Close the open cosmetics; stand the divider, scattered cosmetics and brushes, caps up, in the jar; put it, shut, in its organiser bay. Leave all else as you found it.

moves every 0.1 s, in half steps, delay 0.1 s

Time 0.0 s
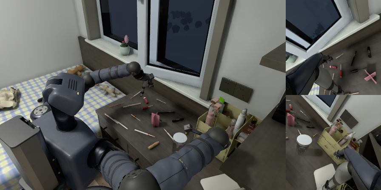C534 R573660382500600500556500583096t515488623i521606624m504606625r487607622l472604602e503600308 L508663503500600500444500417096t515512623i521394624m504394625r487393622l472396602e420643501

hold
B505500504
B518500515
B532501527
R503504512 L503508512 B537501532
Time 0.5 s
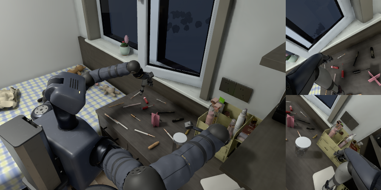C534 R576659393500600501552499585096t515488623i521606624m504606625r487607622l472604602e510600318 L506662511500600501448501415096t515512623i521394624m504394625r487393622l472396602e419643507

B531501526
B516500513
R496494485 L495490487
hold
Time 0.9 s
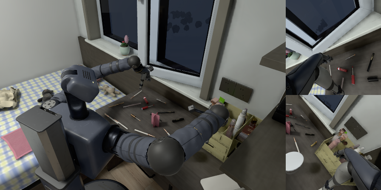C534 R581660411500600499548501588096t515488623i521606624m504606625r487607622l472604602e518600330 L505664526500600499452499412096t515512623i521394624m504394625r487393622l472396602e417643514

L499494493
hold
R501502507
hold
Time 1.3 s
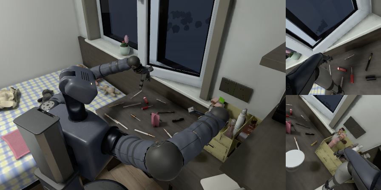C534 R581660409500600500548500588096t515488623i521606624m504606625r487607622l472604602e517600329 L505663524500600500452500412096t515512623i521394624m504394625r487393622l472396602e418643514

hold
hold
hold
hold
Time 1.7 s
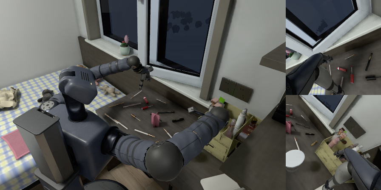C534 R580660409500600500548500588096t515488623i521606624m504606625r487607622l472604602e517600329 L505663524500600500452500412096t515512623i521394624m504394625r487393622l472396602e418643514

hold
hold
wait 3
R500494500 L500494500
R500482500e500482500 L500482500e500482500
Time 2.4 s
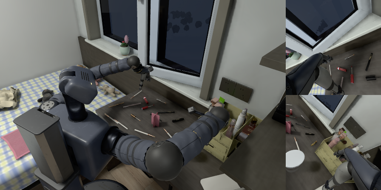C534 R580660409500600500548500588096t515488623i521606624m504606625r487607622l472604602e517600329 L505663524500600500452500412096t515512623i521394624m504394625r487393622l472396602e418643514

R500466500e500464500 L500466500e500466500
R498454499e500456500 L498454499e500456500
R498448499e497456501 L498448499e501452498
R500452500e497458501 L500452500e501456498
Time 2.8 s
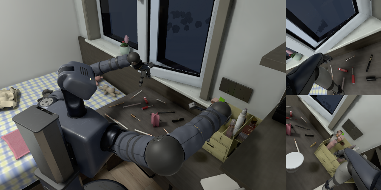C534 R580653409500600500548500588096t515488623i521606624m504606625r487607622l472604602e517594329 L505656524500600500452500412096t515512623i521394624m504394625r487393622l472396602e418637514

R500462500e500462500 L500460500e500462500
R500462500e501462498 L500462500e500462500
R500460500e501460498 L500460500e500460500
R498458499e500458500 L500458500e500458500
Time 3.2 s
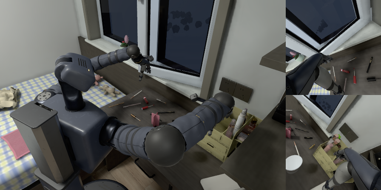C534 R581643409500600500548500588096t515488623i521606624m504606625r487607622l472604602e517585329 L505646524500600500452500412096t515512623i521394624m504394625r487393622l472396602e418627513

R497460501e500458500 L500460500e500460500
R499468502e503460499 L500468500e497464501
R500484500e503474499 L500484500e497478503
hold
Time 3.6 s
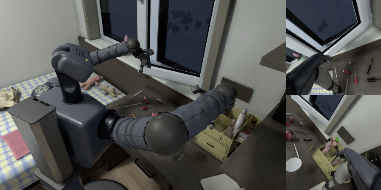C534 R580634409500600500548500588096t515488623i521606624m504606625r487607622l472604602e517575329 L505638524500600500452500412096t515512623i521394624m504394625r487393622l472396602e418618514

hold
hold
hold
hold
B500500502
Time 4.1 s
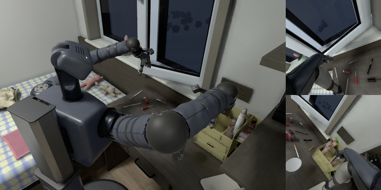C534 R580634409500600500548500588096t515488623i521606624m504606625r487607622l472604602e517574329 L505637524500600500452500412096t515512623i521394624m504394625r487393622l472396602e418617514

B500500507
B500500514
B500500522
R498498504 L497500501 B500500530
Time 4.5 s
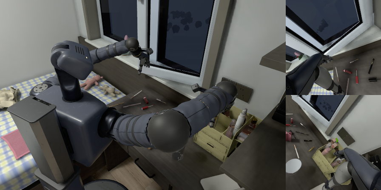C534 R580634412500600500546500589096t515488623i521606624m504606625r487607622l472604602e519574331 L502637525500600500454500411096t515512623i521394624m504394625r487393622l472396602e415617513

B500500536
L497500503 B500500542
B500500548
B500500554
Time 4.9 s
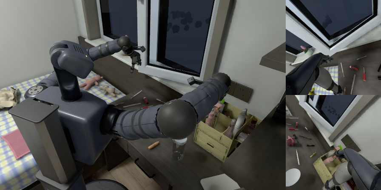C534 R577634431500600500535500594096t515488623i521606624m504606625r487607622l472604602e527574345 L485637534500600500465500406096t515512623i521394624m504394625r487393622l472396602e398617510

R499500502 B500500559
L498500499 B500500563
B500500568
B500500572
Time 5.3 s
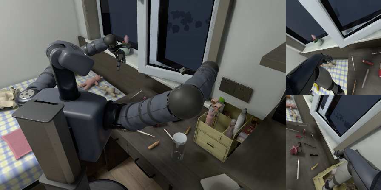C534 R568634458500600500517500599096t515488623i521606624m504606625r487607622l472604602e535574365 L458637542500600500483500401096t515512623i521394624m504394625r487393622l472396602e376618502

R497498501 B500500575
L497498501 B500500578
B500500580
B500500582
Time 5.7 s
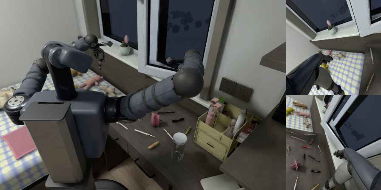C534 R552634485500600500496500600096t515488623i521606624m504606625r487607622l472604602e539574385 L428637545500600500504500400096t515512623i521394624m504394625r487393622l472396602e358618491

L499500497 B501500582
B501500583
B500500583
B500500582
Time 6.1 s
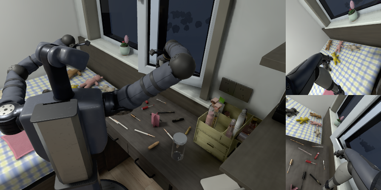C534 R525634514500600500471500596096t515488623i521606624m504606625r487607622l472604602e538574413 L390637540500600500529500404096t515512623i521394624m504394625r487393622l472396602e336618471

B500500579
B500500577
B500500575
B500500571
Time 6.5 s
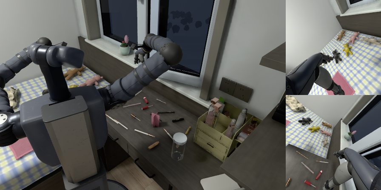C534 R493634533500600500449500586096t515488623i521606624m504606625r487607622l472604602e530574439 L356637526500600500551500414096t515512623i521394624m504394625r487393622l472396602e320618446

R501500498 B500500567
B500500562
L502498501 B500500558
B500500552
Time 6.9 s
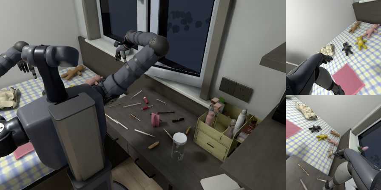C534 R460634545500600500430500572096t515488623i521606624m504606625r487607622l472604602e516574463 L328637505500600500570500428096t515512623i521394624m504394625r487393622l472396602e311618417

B500500546
B500500540
R503500499 L502500501 B500500534
B500500527
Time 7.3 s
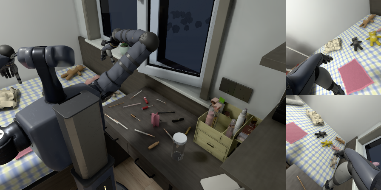C534 R439634547500600500421500562096t515488623i521606624m504606625r487607622l472604602e507574473 L314637491500600500579500439096t515512623i521394624m504394625r487393622l472396602e309617402

B500500519
R502500501 B500500512
L502500501 B501500506
R503500499 B508500501
